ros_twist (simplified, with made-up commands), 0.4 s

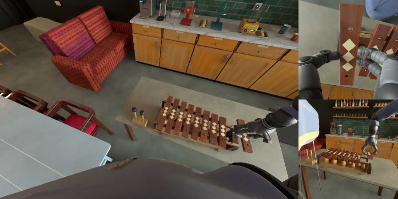R 383 -589 209, 1 -1 -100, 17 99 0, 37, tips 0 -30 159, 15 29 160, -15 29 160. Base. Camera 125 -7 927, 58 4 -82, 5 -100 -1

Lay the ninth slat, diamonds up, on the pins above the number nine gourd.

twist: {linear: {x: 0.048, y: 0.054, z: -0.022}, angular: {x: 0.00, y: -0.01, z: -0.31}}
gripper: {position: 0.022}
thumb: {thumb_x: 0.000, thumb_y: 0.000, thumb_z: 0.000}
index: {index_x: 0.000, index_y: 0.000, index_z: 0.000}
middle: {middle_x: 0.000, middle_y: 0.000, middle_z: 0.000}
cmd_vel: {linear: {x: 0.000, y: 0.000}, angular: {z: 0.000}}
